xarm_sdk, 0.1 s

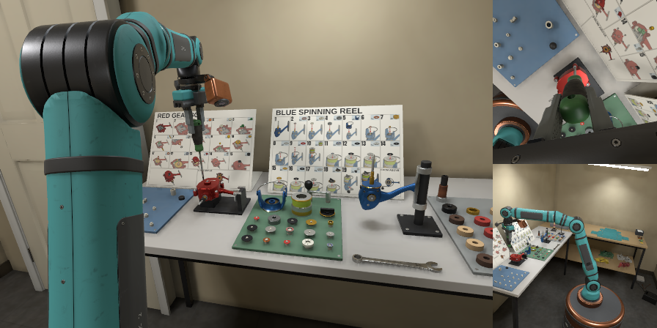R 800 226 239, 0 0 -100, 93 -37 0, 31. Base. Camera -18 -216 430, 89 31 -33, 31 -95 -7
arm.set_servo_cartesian([799.7, 226.3, 239.1, -179.9, 0.2, 68.0])
arm.set_gripper_position(238)
base.move(0.0, 0.0, 0.0)

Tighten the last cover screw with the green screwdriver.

arm.set_servo_cartesian([797.9, 226.6, 239.6, -180.0, -0.2, 102.0])
arm.set_gripper_position(0)
